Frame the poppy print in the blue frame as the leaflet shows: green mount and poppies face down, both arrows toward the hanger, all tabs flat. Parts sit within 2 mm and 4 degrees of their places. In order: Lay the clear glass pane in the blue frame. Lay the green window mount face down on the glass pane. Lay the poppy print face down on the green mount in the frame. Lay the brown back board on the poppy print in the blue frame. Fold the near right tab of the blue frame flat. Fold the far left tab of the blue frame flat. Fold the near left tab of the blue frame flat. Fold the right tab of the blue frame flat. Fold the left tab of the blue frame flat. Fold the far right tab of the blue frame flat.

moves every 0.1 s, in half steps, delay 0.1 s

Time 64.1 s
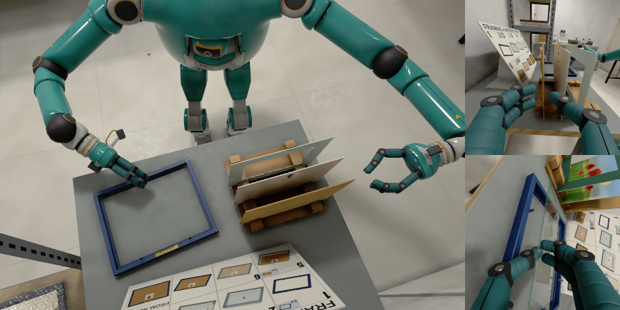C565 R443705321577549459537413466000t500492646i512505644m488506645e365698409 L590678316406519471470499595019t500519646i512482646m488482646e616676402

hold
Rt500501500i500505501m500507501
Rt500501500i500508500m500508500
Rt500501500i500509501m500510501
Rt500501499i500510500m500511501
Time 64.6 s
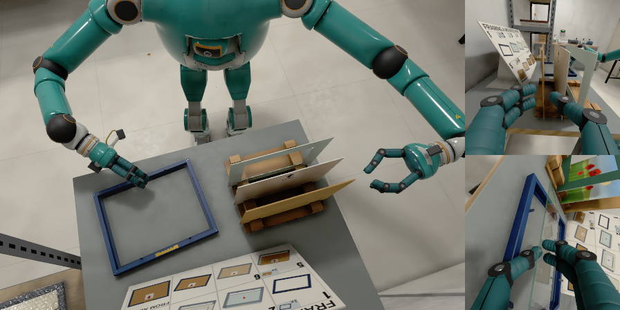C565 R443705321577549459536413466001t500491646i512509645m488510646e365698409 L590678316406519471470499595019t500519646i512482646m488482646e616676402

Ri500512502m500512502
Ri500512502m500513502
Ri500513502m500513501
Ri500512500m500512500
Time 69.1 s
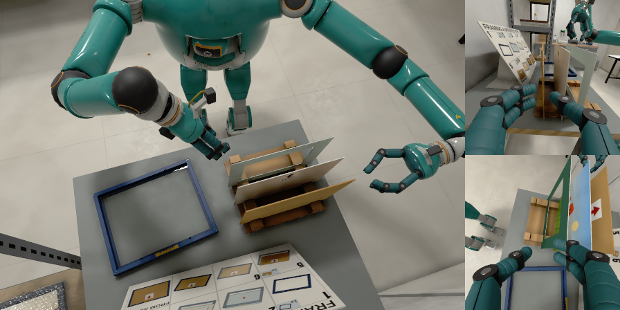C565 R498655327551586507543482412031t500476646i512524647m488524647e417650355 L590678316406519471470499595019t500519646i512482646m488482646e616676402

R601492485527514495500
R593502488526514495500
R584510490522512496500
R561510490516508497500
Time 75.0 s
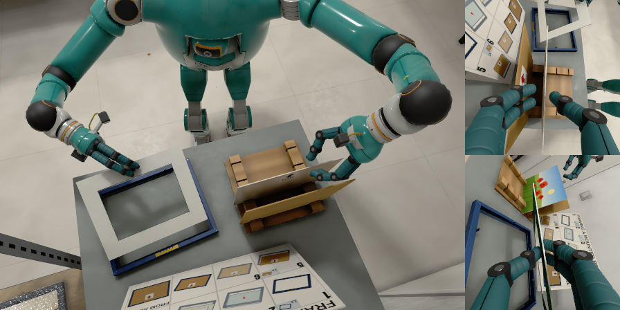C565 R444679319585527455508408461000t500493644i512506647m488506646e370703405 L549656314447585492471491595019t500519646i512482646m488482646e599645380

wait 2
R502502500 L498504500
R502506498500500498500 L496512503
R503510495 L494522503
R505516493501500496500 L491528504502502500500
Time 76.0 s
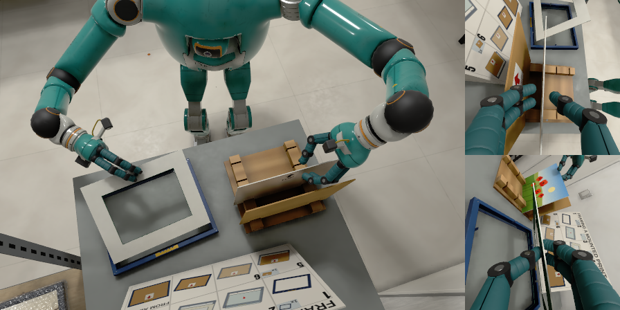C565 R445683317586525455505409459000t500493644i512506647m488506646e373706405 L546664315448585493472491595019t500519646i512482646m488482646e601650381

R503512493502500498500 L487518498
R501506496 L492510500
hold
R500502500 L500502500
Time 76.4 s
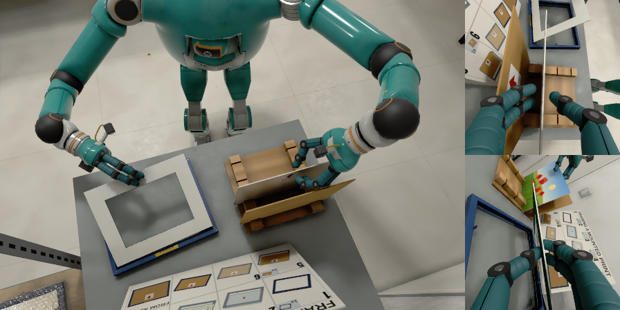C565 R445686316586524455503409458000t500493644i512506647m488506646e374708405 L543668315448585493472491595019t500519646i512482646m488482646e601652380

hold
Rt500520489i500481490m500484492
Lt500495500i500504500m500504500
Li500505500m500505500
R500504500500502498500 Lt500494500
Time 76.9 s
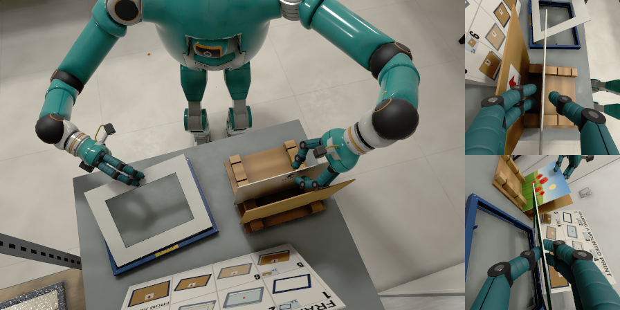C565 R445686316586524455503409458000t500493644i512506647m488506646e374708405 L543668315448585493472491595015t500516646i512484647m488484647e601652380

R500508498 Lt500495500i500505500m500505500
R498510498 Lt500495500i500505500m500505500
R498512498498500502500 Lt500495500i500505500m500505500
R500514498 Lt500495500i500505500m500505500
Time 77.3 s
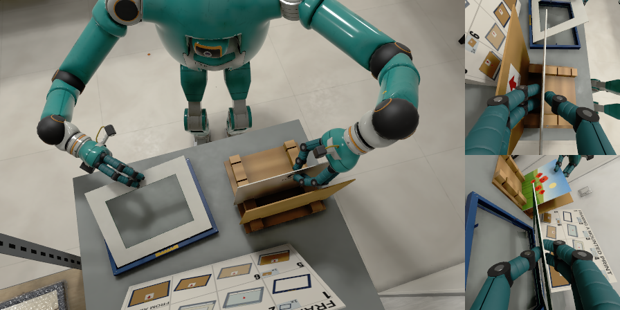C565 R445688316586523454502409458000t500493644i512506647m488506646e375709406 L543668315448585493472491595003t500510646i512490647m488490647e601652380

R502514500499500504500 Lt500499500i500505500m500505500
R502516502499500506500 Lt500495497i500503498m500503498
R501520506498498511500 Lt500486492i500509495m500509495
R500524508499496516500 Lt500478487i500514492m500514492
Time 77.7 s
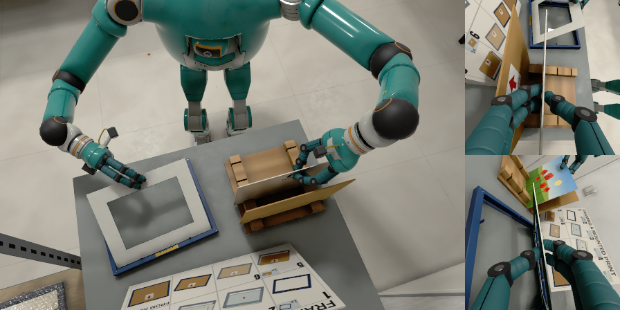C565 R445691316585526454506409459000t500493644i512506647m488506646e375709406 L543668315448585493472491595000t500508646i512493646m488493646e601652380

R496530513500492522500 Lt500478487i500516492m500516492
R495534515501490526500 Lt500479488
R494536513503490526500
R496532511503492526500
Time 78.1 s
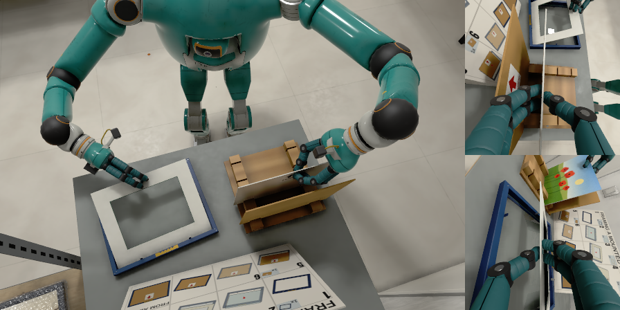C565 R444698319582540459523411460000t500492645i512505646m488506646e372706407 L543668315448585493472491595000t500507645i512493646m488493646e601652380

R498526509502494520500
R499516504501496514500
hold
Ri500483491m500485492
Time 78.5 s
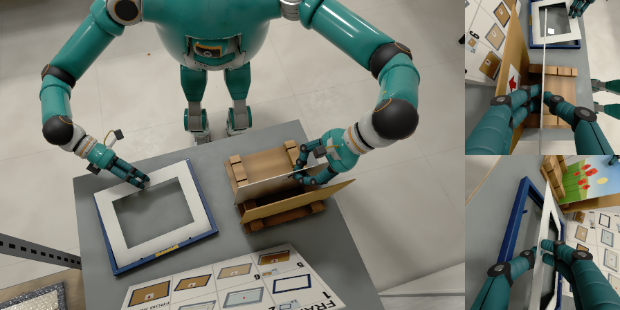C565 R444703320578550462536415461000t500491645i512505646m488506646e370703405 L543668315448585493472491595000t500507645i512493646m488493646e601652380

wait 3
R498502500500498502500
R498504500498498502500
R496506501496498501500
R498508500
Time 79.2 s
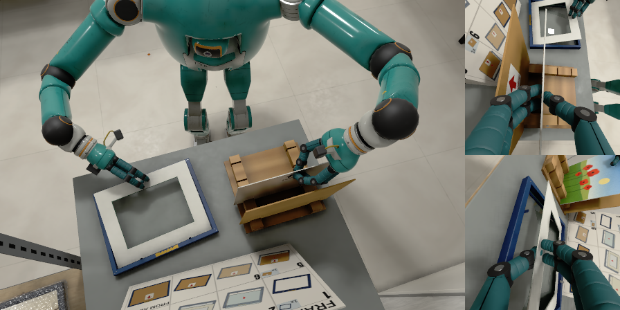C565 R444703320578551463537415462000t500491645i512505646m488506645e370702405 L543668315448585493472491595000t500507645i512493646m488493646e601652380

R500506502498500498500
R502504502498502498500
R502504502t500523487i500483492m500486493
hold
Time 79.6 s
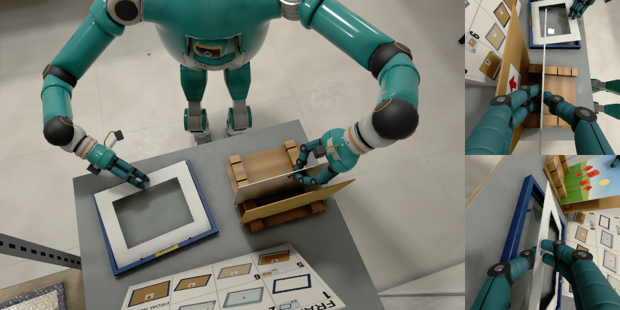C565 R444705320578549461536414464000t500491645i512505646m488506645e370704407 L543668315448585493472491595000t500507645i512493646m488493646e601652380

R500504500500500500500
hold
hold
hold
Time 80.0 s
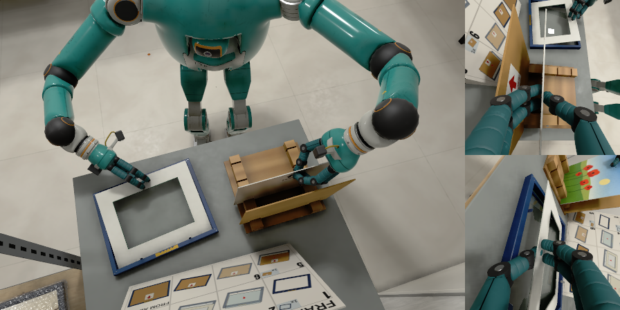C565 R444705321578548461535414464000t500492645i512505646m488506645e370704407 L543668315448585493472491595000t500507645i512493646m488493646e601652380

Rt500501500i500508500m500508500
Rt500501500i500510501m500510501
Rt500501500i500510501m500510501
Ri500512502m500512502
R500500500498500500500t500499500i500512502m500512502
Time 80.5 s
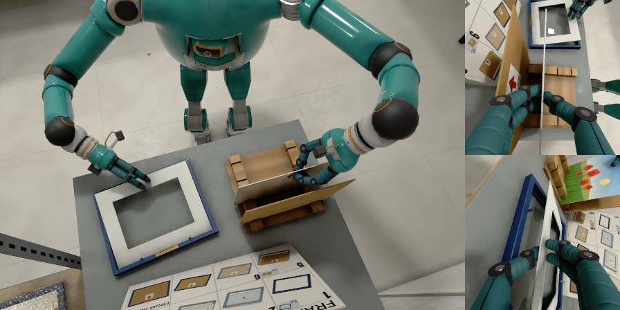C565 R444705320578549461535414464005t500492646i512513647m488514646e370704407 L543668315448585493472491595000t500507645i512493646m488493646e601652380

Ri500513501m500512501
Ri500512501m500512501
Ri500512500m500512500
Rt500501500i500512500m500512500
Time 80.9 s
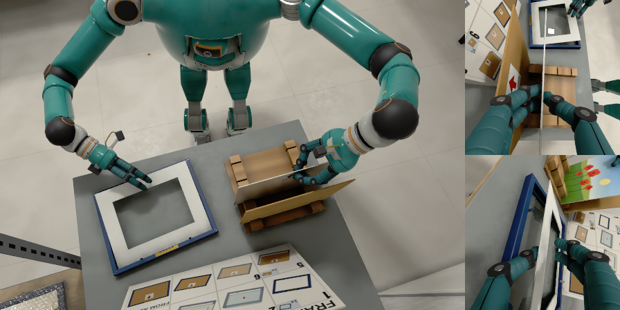C565 R444705320578548461535414464020t500491646i512528648m488528648e370705408 L543668315448585493472491595000t500507645i512493646m488493646e601652380

Ri500512499m500511499
Rm500508499
Rm500505499
hold
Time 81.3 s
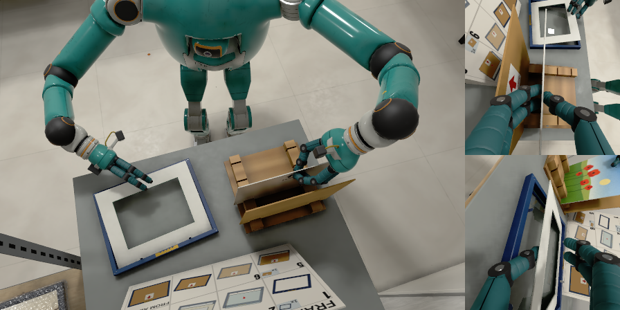C565 R444705320578548461535414464033t500491646i512541648m488541647e370705408 L543668315448585493472491595000t500507645i512493646m488493646e601652380

R500500500503500504500
R500500500505500507500
R502500502509500517500
R502502502513500524500
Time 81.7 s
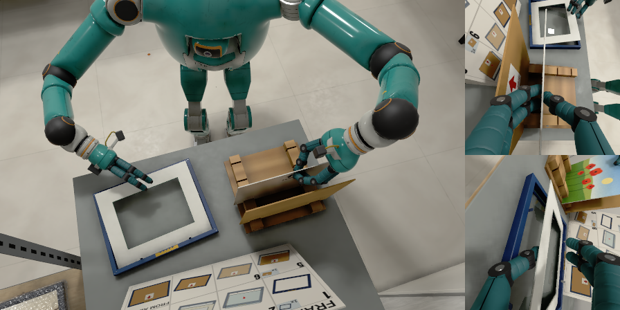C565 R444705320577551461538415463035t500492646i512543648m488544647e370703406 L543668315448585493472491595000t500507645i512493646m488493646e601652380

R502502500514500528500
R502504500514500530500
R500504502516500531500
R499502504516502530500
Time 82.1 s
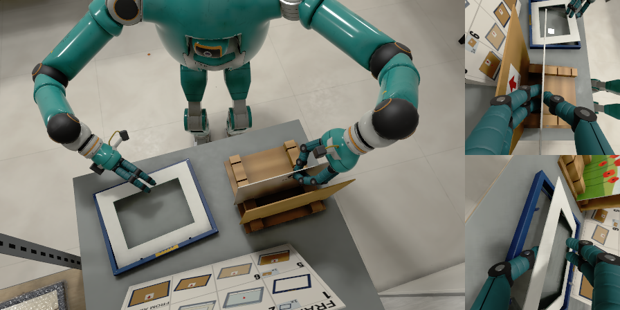C565 R444706321565568467553428456035t500492646i512543648m488544647e368694399 L543668315448585493472491595000t500507645i512493646m488493646e601652380

R498500511514502528500
R495498517513500526500
R489492529510500518500
R483486540506500511500 Lt500480489i500516492m500516492
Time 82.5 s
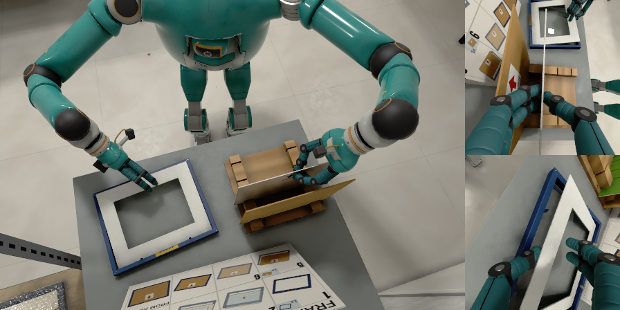C565 R443707323549584474566446448035t500492646i512543648m488544647e369686391 L543668315448585493472491595000t500507645i512493646m488493646e601652380

R482476544500500502500
R485468540497498494500
R491468526497498493500i500501499
R494474513499500494500
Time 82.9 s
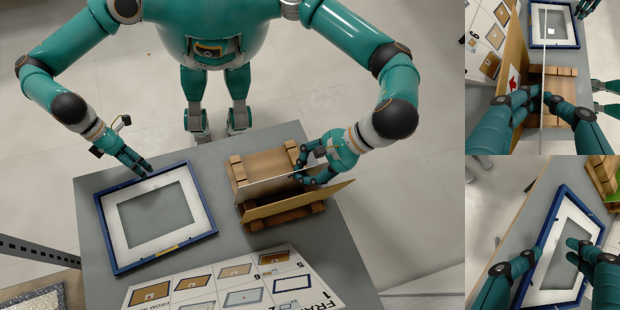C565 R439702331546585475568448448035t500492646i512543648m488544647e364682396 L543668315448585493472491595000t500507645i512493646m488493646e601652380

R497486505499500496500
hold
hold
hold
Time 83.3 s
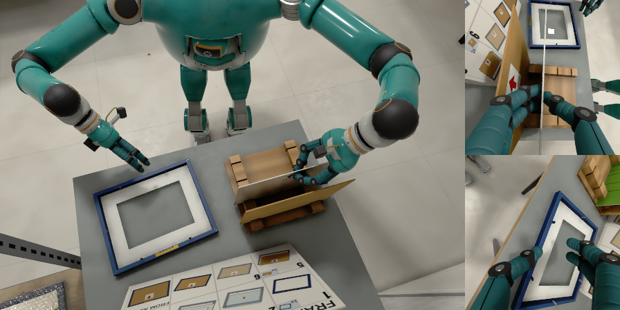C565 R438698333549583474566445449035t500492646i512544647m488544647e363681398 L543668315448585493472491595000t500507645i512493646m488493646e601652380

R504496501503500495500t500484500i500492500m500492500 L500492500
R507488503506500491500i500488500m500488500 L500480498
R509478506513500481500i500488500m500488500 L500464498
R512472510517500474500i500488500m500488500 L500454498498500502500
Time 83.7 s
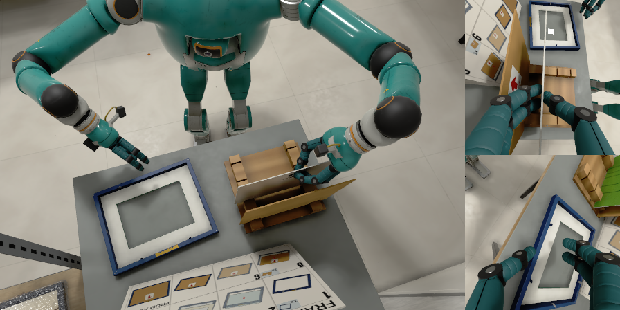C565 R439697334553582477563444447040t500479646i512536647m488535647e363681397 L543666315448585493472491595000t500507645i512493646m488493646e600651380

R514470511521500471500t500500499i500499500m500499500 L499450506498502509500
R516468511523500469500t500506498i500497499m500497499 L499454516497502517500
R519466513522498467500t500499500i500494500m500495500 L497460527495504525500e532504528
R519466513520498468500i500495500m500495500 L495468536492504534500e541518533
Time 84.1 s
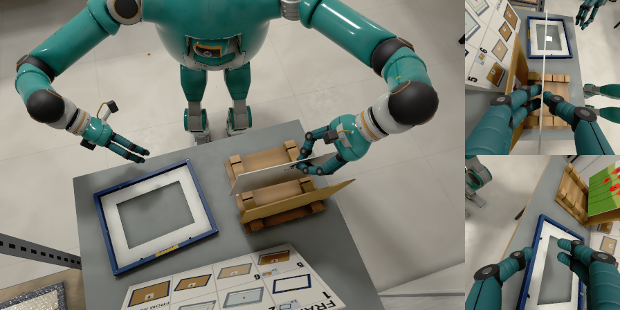C565 R443690336570571489551441437033t500479645i512530646m488529646e364684397 L543655317440580491473490596000t500507645i512493646m488493646e600648380

R519466513521500470500i500495500m500495500 L494470542493506538500e544532540
R519468513523500469500 L494472542493506538500
R519468513523500469500 L493470540493506538500
R517468513521500470500 L493472540493506538500
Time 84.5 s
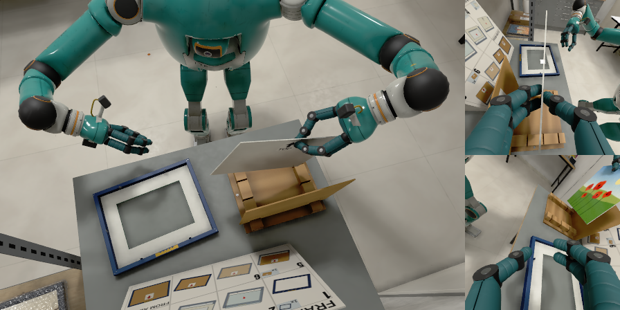C565 R448682340584554500537442428031t500476646i512524647m488524646e367689396 L541648325421560489480490597000t500507645i512493646m488493646e609653388

R517468513520498468500 L492472540493506538500
R519468513522498467500 L490474541493506536500
R519468513523500469500 L487478539493506538500
R519468515523500469500 L485484538493506538500
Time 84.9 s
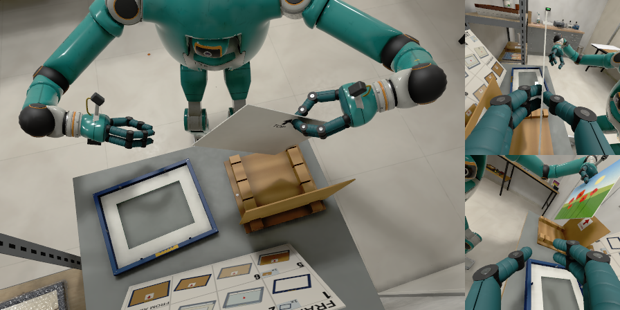C565 R452675343594532507525447419031t500476646i512524647m488523646e370695396 L538642334407536490486492599000t500507645i512493646m488494646e615661396

R519468515520500468500 L479492537493506538500
R519468513520500468500 L476496535493506538500
R519470513523498469500 L474498536493506538500
R521470514523498469500 L474498536493506538500
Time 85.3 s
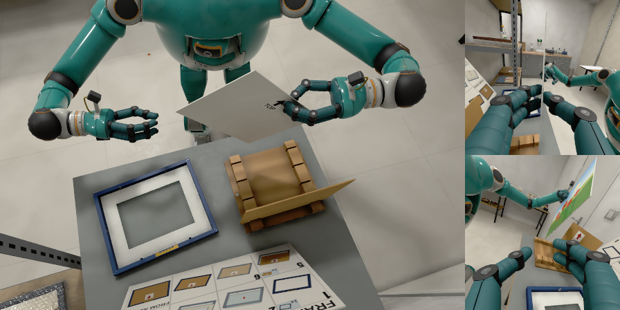C565 R456667346599508511513457411031t500476646i512524647m488523646e374702398 L533639342401509492491494599000t500507645i512493646m488494646e617674402

R521468514520500468500 L474498536493506536500
R519468515522500467500 L476498535491506536500e472576514
R519468515522500467500 L474498534491506538500e466578513
R521470514521500470500 L475498531493506536500e459578510
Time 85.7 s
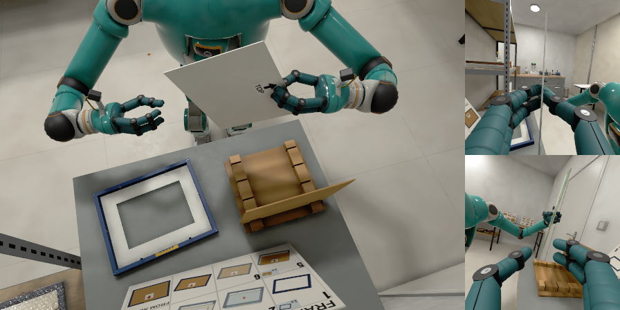C565 R460660349598483511505470405031t500476646i512524647m488523646e379710401 L528638349402482496496499600000t500507645i512493646m488494646e612690406

R521470514521500470500 L481498526495506527500
R521468514523498469500 L487498519496504519500t500481490i500517491
R521470514521498470500 L492500510498502511500
R519472515519500472500
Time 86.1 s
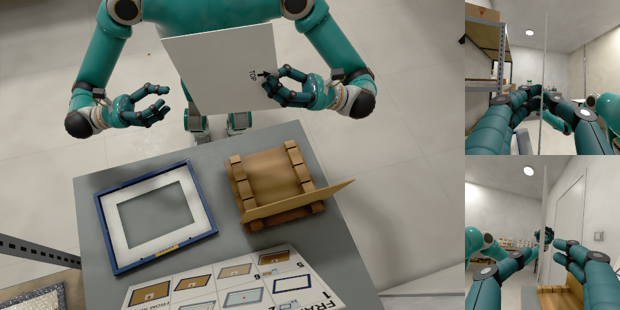C565 R465652352592460506501486401031t500476646i512524647m488523646e386718404 L524637354407464500499503600000t500507645i512493646m488494646e605703407

R514478511514500479500
R507486507510500486500
R503494504505500493500
hold
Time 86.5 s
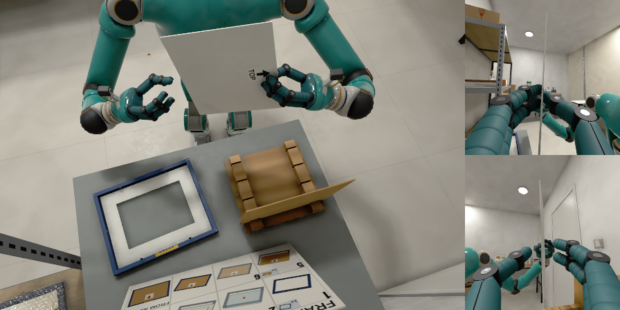C565 R467648354585448502499495400031t500476646i512524647m488523646e392723407 L524637354407463500499503600000t500507645i512493646m488494646e604704407

hold
R512498500500502498500t500504500i500496500m500496500
R525496501499504494500t500505500i500495500m500495500
R536490505501504494500t500505500i500495500
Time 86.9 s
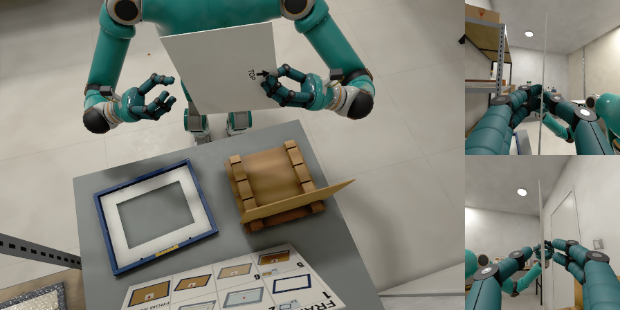C565 R469647354584446501498495400027t500478646i512522647m488522646e393724407 L524637354407463500499503600000t500507645i512493646m488494646e604704407

R542486506501504494500t500505500i500495500m500495500
R544480504t500505500i500495500m500495500
R539478501t500505500i500495500m500495500
R524484499t500505500i500495500m500495500
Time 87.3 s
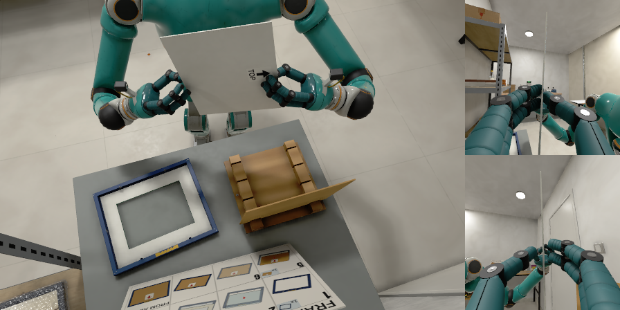C565 R478644355582443499496495400015t500484646i512516647m488516646e398726405 L524637354407463500499503600000t500507645i512493646m488494646e604704407

R512492500t500505500i500495500m500495500
Rt500505500i500495500m500495500
Rt500505500i500495500m500495500
R500500500t500505500i500495500m500495500
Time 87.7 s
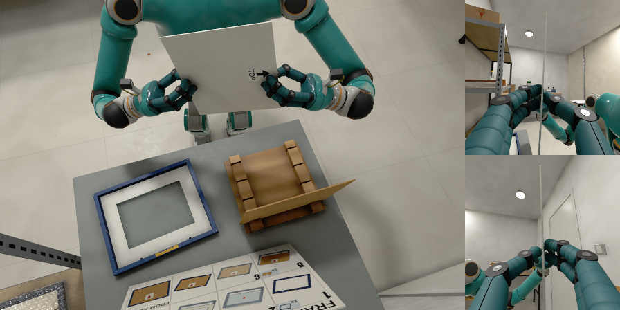C565 R480642355582443499496495400003t500490646i512510647m488510647e399724402 L524637354407463500499503600000t500507645i512493646m488494646e604704407

Rt500504500i500495500m500495500
Rt500504497i500496498m500497498
Rt500513493i500490495m500491495
Rt500521488i500485492m500485492
Rt500522487i500484491m500484492
Ri500483491m500484492
Rt500521488
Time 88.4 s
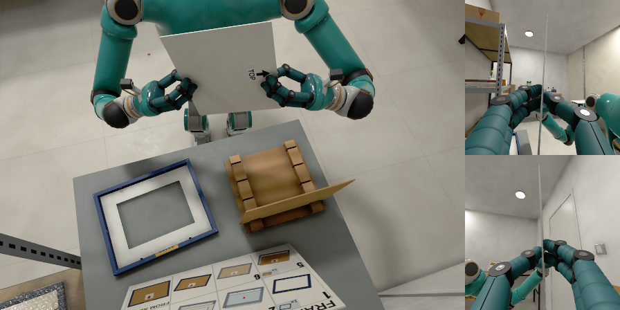C565 R480642355582443499496495400000t500494645i512507646m488507646e399724402 L524637354407463500499503600000t500507645i512493646m488494646e604704407

Lt500485492i500513493m500512494
R498500498 Lt500495498i500505498m500504498
R496502499 L500502498t500501500i500499500m500499500
R493504497 L495504497t500502500i500498500m500498500
R493506493 L495504495t500503500i500497500m500497500
R490506492 L507502493t500504500i500496500m500496500
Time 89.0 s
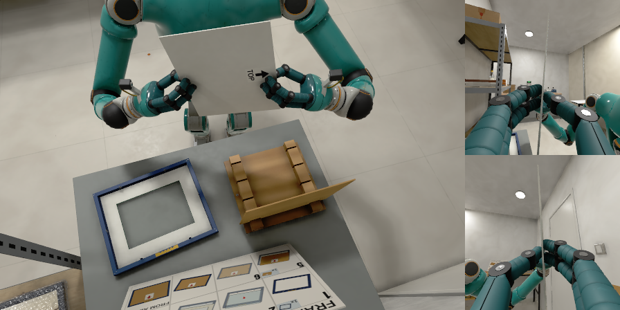C565 R479642355582443499496495400000t500494645i512507646m488507646e399724402 L523638354407463500499503600000t500509645i512492646m488492646e604705407

R490506492 L523500492t500508500i500492500m500492500
R488508492497502505500 L542496486501498496500t500507500
R484510489494506509500 L555494479502498491500t500505500
R477514484487510517500 L551496468505496483500m500498501
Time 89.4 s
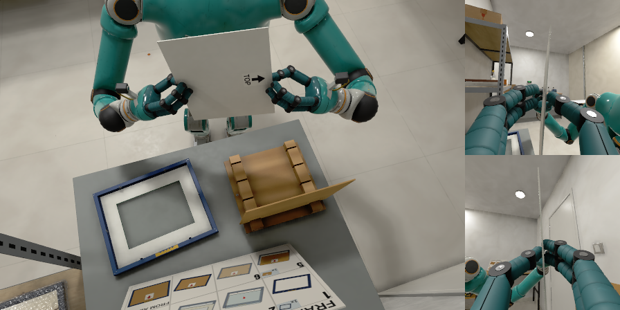C565 R477644353583444499495495400000t500494645i512507646m488507646e398724403 L528638352407464500499502600014t500516645i512485646m488485646e605704407

R471518479482512522500 L536500456507494472500
R469518477481514526500 L525502448508494466500
R469520477481516526500 L522506445507494464500
R469520477479516529500 L522506443509492464500i500499501
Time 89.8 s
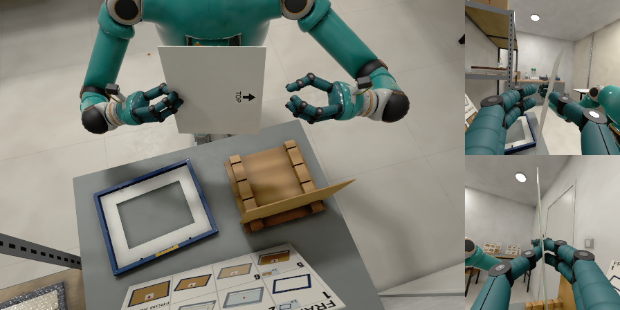C565 R472648349591458497489482402000t500494645i512507646m488507646e391720402 L537638343402482495496498600018t500518645i512483646m488483647e611691405

R469520477479516529500 L522506445509492464500
R469518477481516526500 L520506445509492464500
R469520477481516526500e458466506 L520510443509492462500
R469520477479516529500 L522516443507492462500
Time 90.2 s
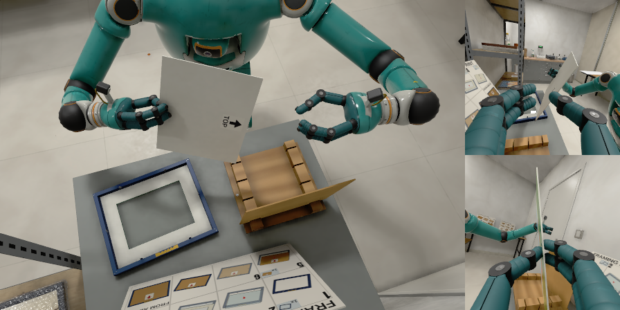C565 R465653343597476491483464408000t500494645i512507646m488507646e382713401 L541640331401509490490493599019t500518645i512482647m488483647e614675398

R469520477479516529500 L522522445507492462500
R469520477479516529500 L520528445509492464500
R469520477479516529500 L518528446509492464500
R469520477479516529500 L516530446507492462500
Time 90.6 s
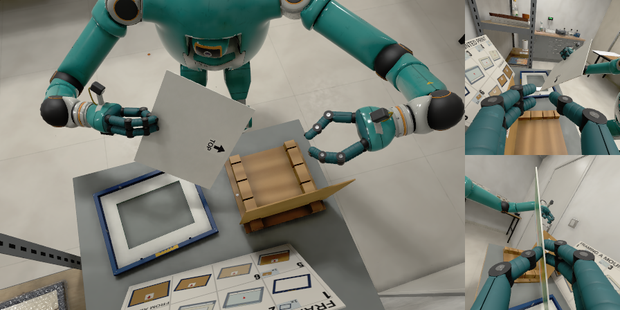C565 R458658338598494482482446418000t500494645i512507646m488507646e374706403 L546646319408536487483490598019t500518645i512482647m488483647e610663390

R469522477481516526500 L516530446507492462500
R470522479481516526500 L518530448507494464500
R470520479479516529500 L517530450506494466500
R471520477479516529500 L511522461505494475500
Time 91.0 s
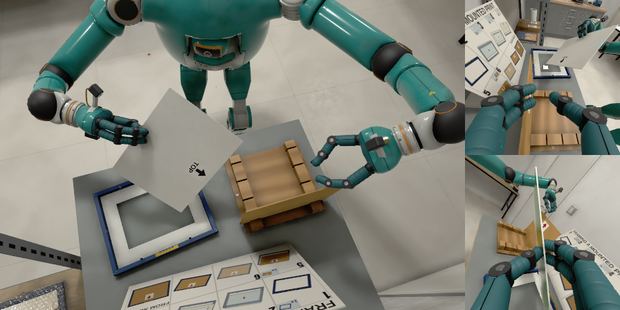C565 R452663333595510470485431429000t500494645i512507646m488507646e369700405 L551653308421560486476490596019t500518645i512482647m488483647e602653381

R473520477479516529500 L506512477503496483500
R475522478479518529500 L504506489
R481522477479518529500
R491524473481516526500
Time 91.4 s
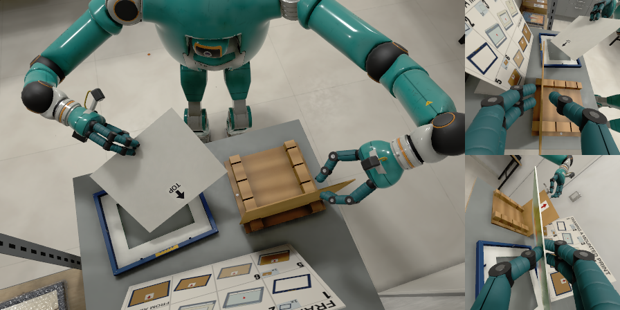C565 R445668328587524456494418442000t500494645i512507646m488507646e364695407 L553656302430570486472491596019t500518645i512482647m488483647e596648377

R500526469481516526500
R504526469481516526500
R505524473483514526500
R504518479485512519500
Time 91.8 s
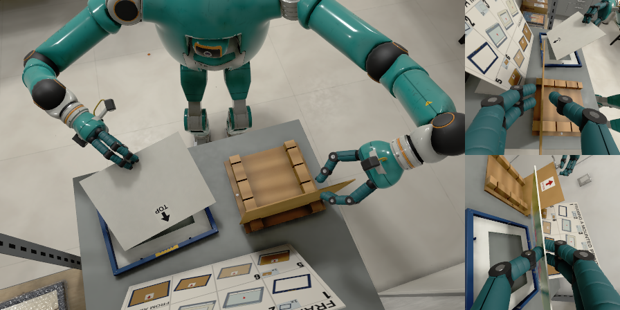C565 R444673321575533442505411455000t500494644i512507646m488507646e362691407 L553656302430570486472491595019t500518645i512482647m488483647e596648377

R504510487490508512500
hold
hold
hold
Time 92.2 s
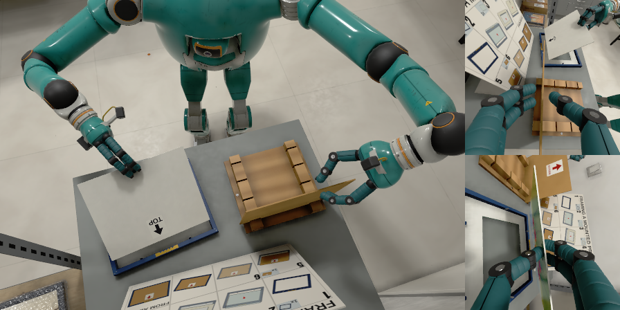C565 R445676318568535436511408462000t500494644i512507646m488507646e362690406 L553656302430570486472491595019t500518645i512482647m488483647e596648377

R500502498 L500506500
R499506496 L500512500502500498500
R501510494500500498500 L498522500
R501512494501502496500 L496530501
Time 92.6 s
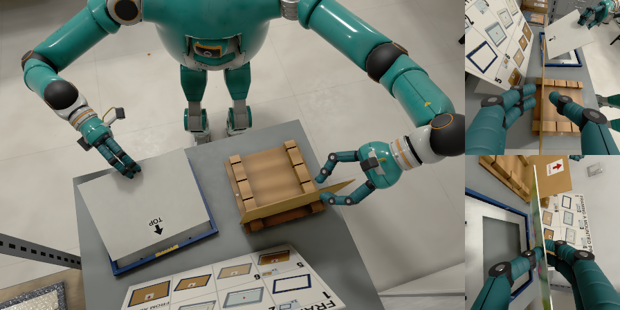C565 R445676318568535436511408462000t500494644i512507646m488507646e362690406 L553658302431571486472491595019t500518645i512482647m488483647e596649377

R500516492501502496500 L492534500
R500516490501500496500 L485532499
R500516490501500496500 L481530498
R500514492 L479526496
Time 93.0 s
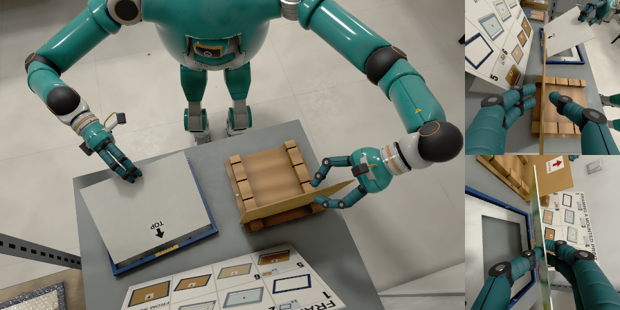C565 R445680316569534436508409461000t500494644i512507646m488507646e363693406 L551664302431571487472490595019t500518645i512482647m488483647e598653378

R501510494500502498500 L483518497
R500506498 L489510498
R500502500500500498500
hold
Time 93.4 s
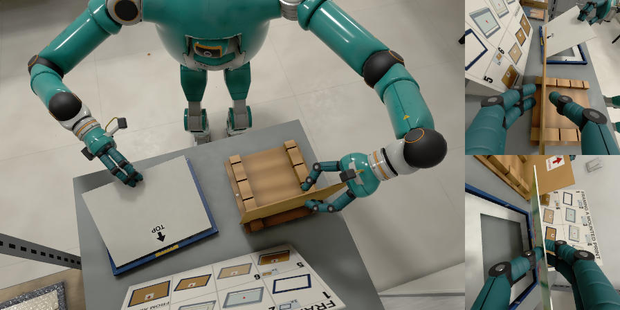C565 R445682314569533435507409460000t500494644i512507646m488507646e364694406 L547668301431571487472491595019t500518645i512482647m488483647e597656378

L500500500
hold
Lt500496500i500505500m500505500
R500502500 Lt500495500i500506500
